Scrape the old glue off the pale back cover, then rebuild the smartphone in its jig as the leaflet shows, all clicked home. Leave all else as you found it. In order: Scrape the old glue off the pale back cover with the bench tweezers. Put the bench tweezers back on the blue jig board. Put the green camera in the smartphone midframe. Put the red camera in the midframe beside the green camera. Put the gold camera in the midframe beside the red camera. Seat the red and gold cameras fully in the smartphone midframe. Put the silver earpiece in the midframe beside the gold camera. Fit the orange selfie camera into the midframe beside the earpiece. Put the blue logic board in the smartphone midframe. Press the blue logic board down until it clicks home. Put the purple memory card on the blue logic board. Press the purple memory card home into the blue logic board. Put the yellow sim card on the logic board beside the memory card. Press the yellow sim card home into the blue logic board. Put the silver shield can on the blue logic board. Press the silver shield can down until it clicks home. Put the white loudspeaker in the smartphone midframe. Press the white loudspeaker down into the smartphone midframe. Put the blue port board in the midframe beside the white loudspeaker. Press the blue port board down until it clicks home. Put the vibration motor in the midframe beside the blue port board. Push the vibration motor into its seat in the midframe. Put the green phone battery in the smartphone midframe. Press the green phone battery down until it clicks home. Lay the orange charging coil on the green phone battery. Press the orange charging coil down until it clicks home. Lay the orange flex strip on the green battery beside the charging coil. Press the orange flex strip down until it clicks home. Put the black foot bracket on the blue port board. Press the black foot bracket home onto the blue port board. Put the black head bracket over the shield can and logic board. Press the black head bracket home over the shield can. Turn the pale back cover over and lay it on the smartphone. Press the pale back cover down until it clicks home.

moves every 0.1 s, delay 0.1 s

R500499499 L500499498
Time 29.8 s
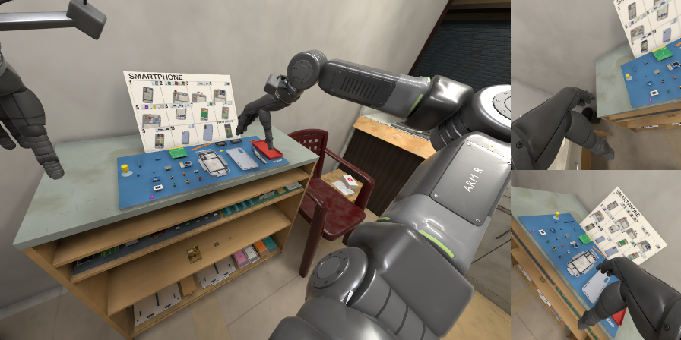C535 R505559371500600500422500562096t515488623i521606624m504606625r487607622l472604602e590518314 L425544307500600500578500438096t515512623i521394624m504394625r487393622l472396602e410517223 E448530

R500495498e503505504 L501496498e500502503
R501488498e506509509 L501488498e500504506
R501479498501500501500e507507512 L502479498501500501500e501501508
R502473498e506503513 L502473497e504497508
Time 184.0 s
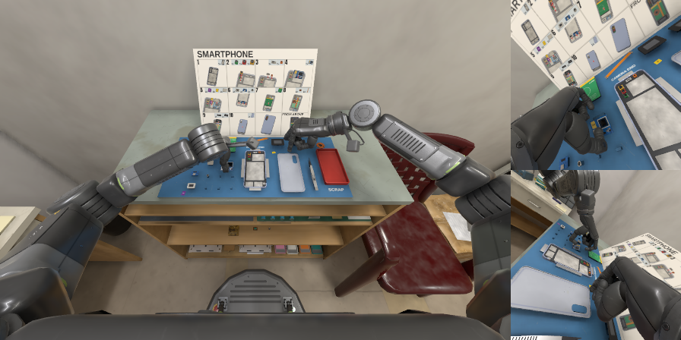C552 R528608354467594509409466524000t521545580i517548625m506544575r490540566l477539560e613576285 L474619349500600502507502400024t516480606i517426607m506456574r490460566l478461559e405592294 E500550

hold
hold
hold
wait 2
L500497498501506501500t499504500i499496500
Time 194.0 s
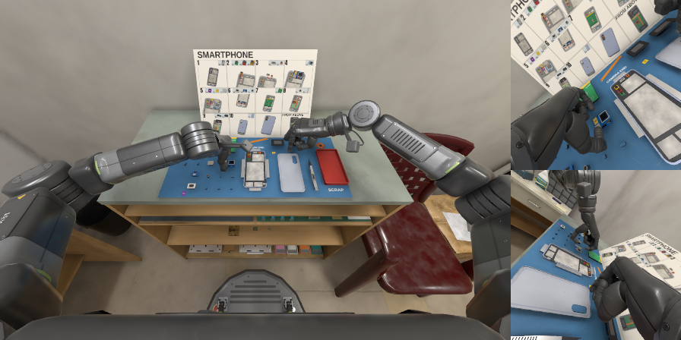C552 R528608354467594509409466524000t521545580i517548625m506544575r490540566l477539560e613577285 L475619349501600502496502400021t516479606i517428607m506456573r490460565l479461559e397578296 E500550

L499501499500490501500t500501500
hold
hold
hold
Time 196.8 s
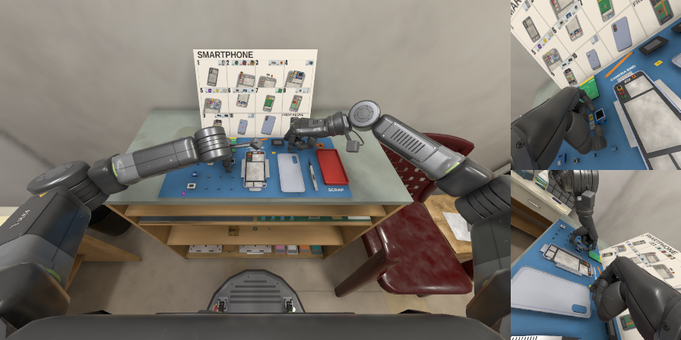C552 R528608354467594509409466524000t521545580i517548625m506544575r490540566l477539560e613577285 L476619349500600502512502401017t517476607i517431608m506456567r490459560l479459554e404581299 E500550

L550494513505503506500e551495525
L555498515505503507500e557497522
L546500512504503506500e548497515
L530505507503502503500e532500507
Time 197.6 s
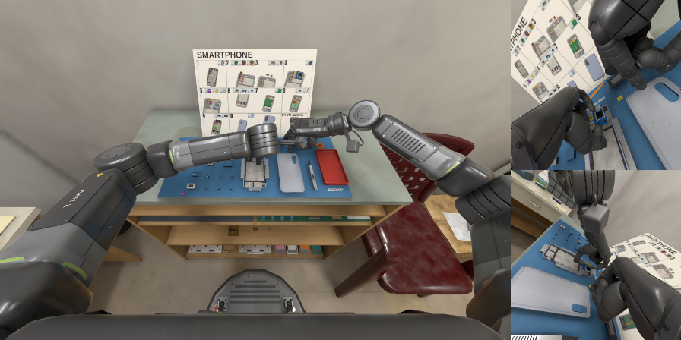C552 R528608354467594509409466524000t521545580i517548625m506544575r490540566l477539560e612577285 L500619356490599510506511401017t517476607i517431608m506456566r490459559l479459554e429579309 E500550

L500501499
L499499499501500500500
hold
hold
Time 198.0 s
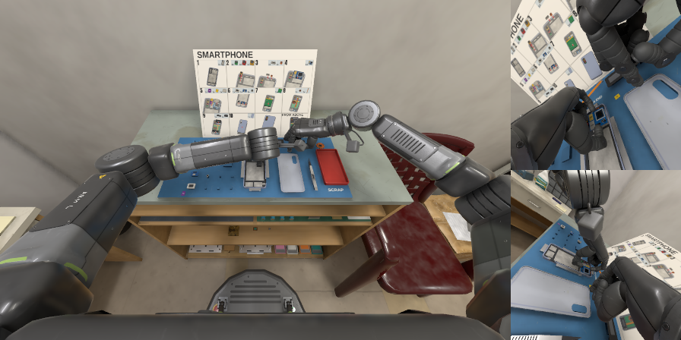C552 R528608354467594509409466524000t521545580i517548625m506544575r490540566l477539560e612577285 L501621356490599510506511401017t517476607i517431608m506456566r490459559l479459554e429580309 E500550

hold
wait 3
L499498500
hold
hold
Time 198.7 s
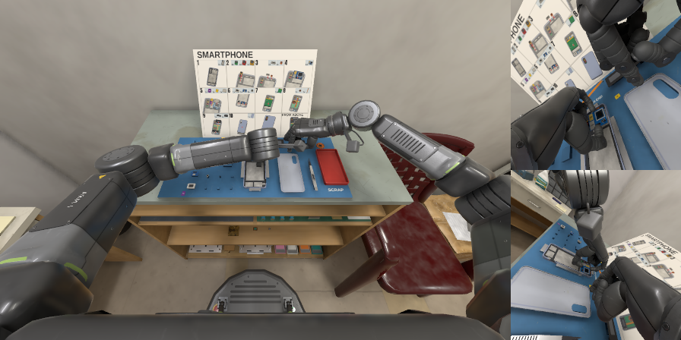C552 R528608354467594509409466524000t521545580i517548625m506544575r490540566l477539560e613577285 L501621356490599511506511401017t517476607i517431608m506456566r490459559l479459554e429580309 E500550

hold
L498499499
L498500499500499500500
L498502499
L499502499t500498499i500503499
L499501499t500499500i500501500
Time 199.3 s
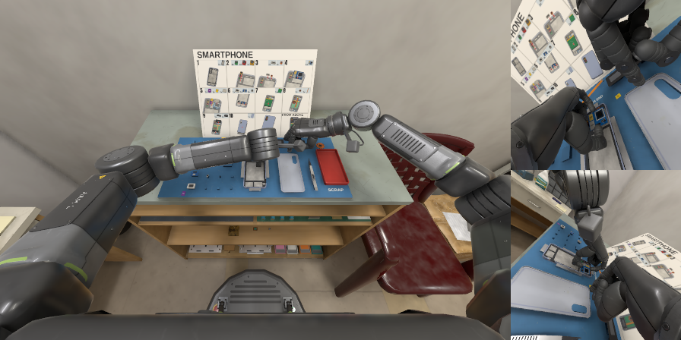C552 R528608354467594509409466524000t521545580i517548625m506544575r490540566l477539560e613577285 L500622356489599510507511401017t517476607i517431608m506456566r490459559l479459554e429580309 E500550

Lt500501500i500499500
Lt500502500i500498500
Lt500503500i500497500
Li500496500m500500503r500500502l500500502
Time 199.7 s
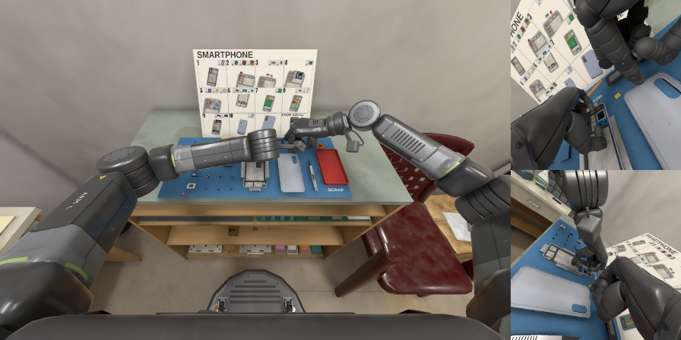C552 R528608354467594509409466524000t521545580i517548625m506544575r490540566l477539560e613577285 L500622356489599510507511401019t517477607i517430608m506456566r490459559l479459554e429580309 E500550

Li499498499m500500505r500500503l500501504
Lt499500500m500500506r500500504
Lt499502500i499498500m500500505l500502503
L499497498i500498500r500500502l500501502
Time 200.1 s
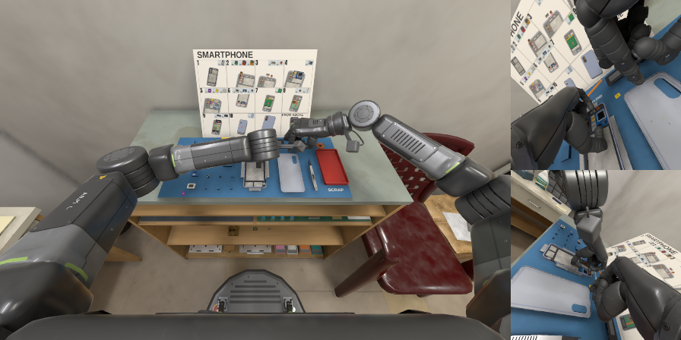C552 R528608354467594509409466524000t521545580i517548625m506544575r490540566l477539560e613577285 L500622356489599510507511401022t517479607i517428608m506456572r490459563l479460557e429580309 E500550

L499495498r500500502
L499493498m500500501
R497499499 L498491498r500501501l501500501
R487499500 L495484496r500501501
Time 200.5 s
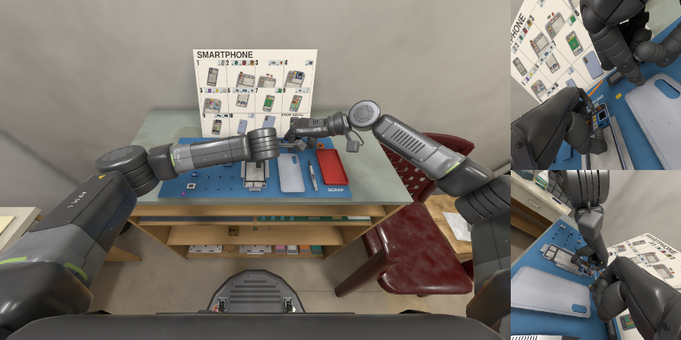C552 R528608354467594509409466524000t521545580i517548625m506544575r490540566l477539560e613577285 L500620356489599510507511401025t516481607i516426608m506457574r490459565l478461559e429580309 E500550

R475499501 L489479492499500500500t500498500i500503500
R461498503 L473483483498499500500t501492500i501508500
R453499503 L457492475498498501500t500496500i500501500e461497491
R450499503 L448498470497498501500t500498499i500502499m500500498r500500498l500500498e452499486
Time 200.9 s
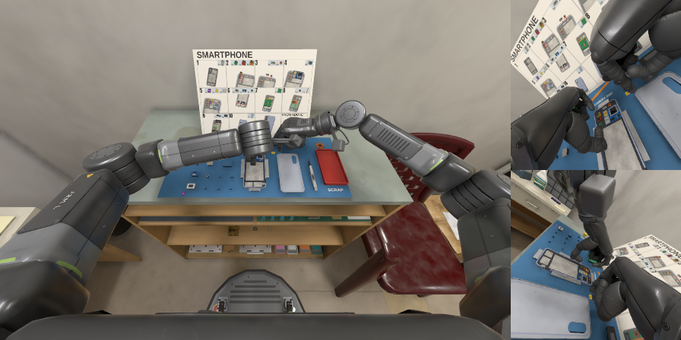C552 R517609355467594509409466524000t521545580i517548625m506544575r490540566l477539560e608577289 L493614352489599509508510401018t517477607i517430608m506457574r490460566l479461560e424578309 E500550

R455501502 L447499468497498501500t500501500i500504500m500500501r499500500l499500500e451499482
R470506502 L448500468496498501500t501498500i501505500m500500501l500500501e452499478
R485513501 L448500468t501497500i501505500m500500501r500500501l500500501
R495518499 L448500468497499501500t500496500
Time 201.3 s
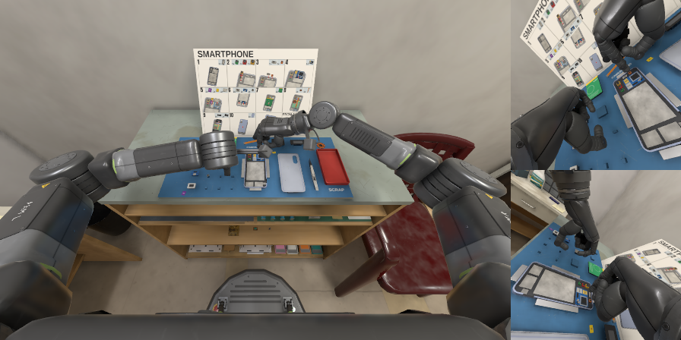C552 R503610356467594509409466524000t521545580i517548625m506544575r490540566l477539560e599578297 L474614340488599505510507401015t517475607i517434608m506457575r490460566l478461560e407577302 E500550

R499517498 L449499468496498501500t500497500i500502500
R500511499 L449499468496498501500t500497500
L449500469496498501500t500500499i500502499m500500499e455486458
L454501472497498501500t501500500i500501500m500499500
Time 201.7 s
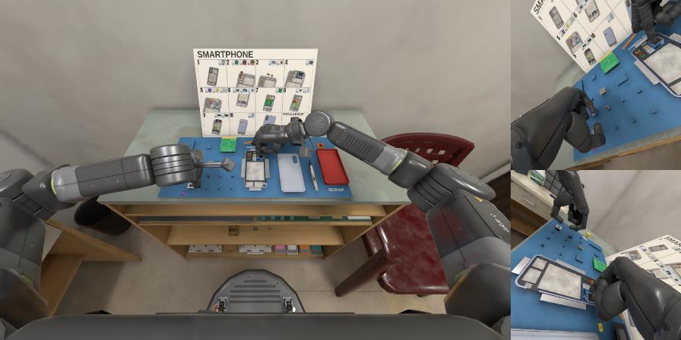C552 R502616356467594509409466524000t521545580i517548625m506544575r490540566l477539560e597582296 L453614327487599501512503401010t517471607i518436608m506457574r490460566l479461560e387576288 E500550

L460503476t500500499i500501500m500500499
L475510484498499501500t500498499i500502499m500500498r500499498l500500498
L489515492t500499500i500499500m500500501r500500501l501500500
L499512498m500500501r500500501
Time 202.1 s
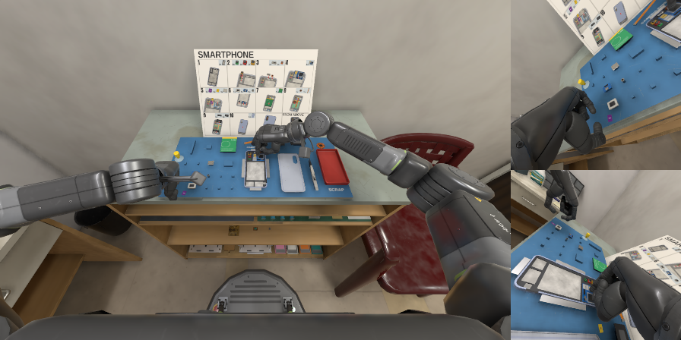C552 R502616356467594509409466524000t521545580i517548625m506544575r490540566l477539560e598582297 L440617320487599498514500401009t517471605i518437607m506456573r490459565l478461559e374571273 E500550

Ll500500501
hold
hold
hold
hold
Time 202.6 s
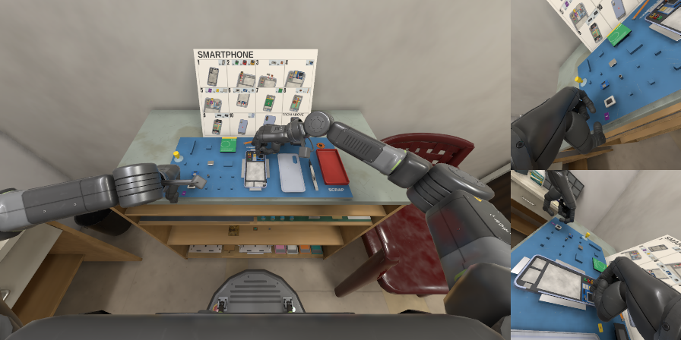C552 R502616356467594509409466524000t521545580i517548625m506544575r490540566l477539560e597582296 L439619319486599498514499401009t518470606i518435607m506456574r490460566l478461560e374572272 E500550

hold
L502499499
hold
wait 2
R501504500 L502500499500500505500
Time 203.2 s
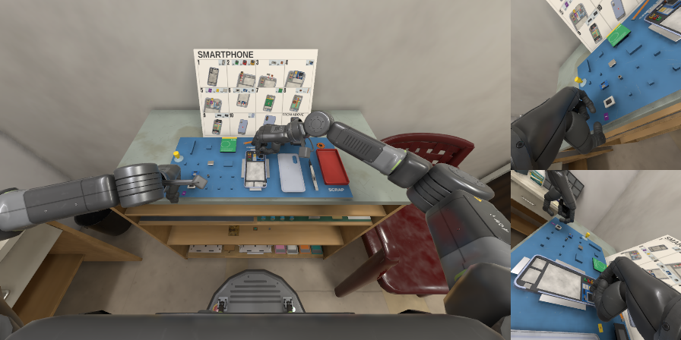C552 R502616356467594509409466524000t521545580i517548625m506544575r490540566l477539560e597582296 L440619319486599498514500401009t518470606i518435607m506456574r490460566l478461560e374572272 E500550

R501508501500501500500 L504501500500500511500
R501511501e499502500 L506501500500500517500
R501509500 L507501501500500520500e529509535
R502509499i500499500 L507502500500500520500e529499536
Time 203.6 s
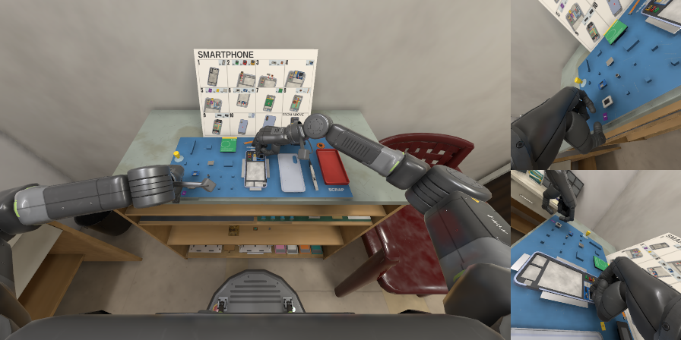C552 R502618357467594509409466525000t521545580i517548624m506544575r490540566l477539560e597583296 L440620319474597497514501401009t518470606i518435607m506456574r490460566l478461560e379575279 E500550

R502511498 L507503500500500517500e528474540
R501513499i500499500 L505502500500500515500e528455541
R501513499 L503501502500500514500e529453537
L502502501500500512500e529462529
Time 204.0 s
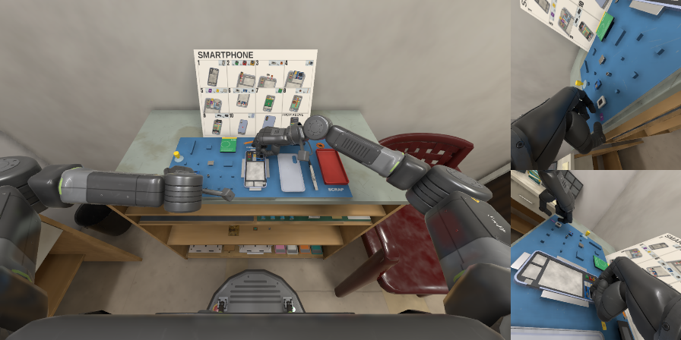C552 R502619357466594510410465525000t521545580i517548624m506544575r490540566l477539560e597583297 L442621320452588498513505401009t518470606i518435607m506456574r490460566l478461560e390567295 E500550

L501505501e521478517
L500507501e511491507
Ri500499500 L500506501e504498502
R500512499 L500502500500500500500
